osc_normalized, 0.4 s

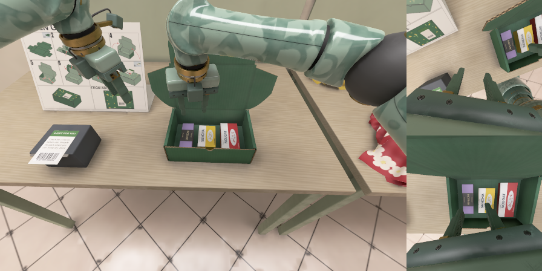R 558 39 925, 18 3 -98, 21 -98 0, 46. L 559 226 969, 11 -8 -99, -59 -81 0, 44. Base. Camera 208 3 1227, 64 2 -76, 3 -100 0

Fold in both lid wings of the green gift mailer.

[-0.023, -0.491, 0.314, -0.011, 0.028, 0.681, 0.16, 0.232, -0.183, 0.243, 0.012, 0.014, -0.710, 0.20, 0.000, 0.000, 0.000]
